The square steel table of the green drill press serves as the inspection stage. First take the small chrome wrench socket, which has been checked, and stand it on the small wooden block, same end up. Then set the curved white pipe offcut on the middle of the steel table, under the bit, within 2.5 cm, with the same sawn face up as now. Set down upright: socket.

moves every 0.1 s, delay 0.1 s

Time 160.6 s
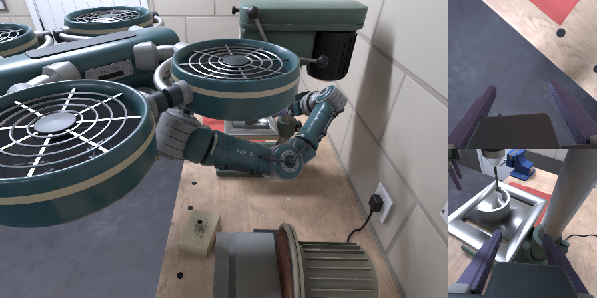C535 R550615463467557575591500541060e534601380 L448658513500600500569500428080e393597503

done
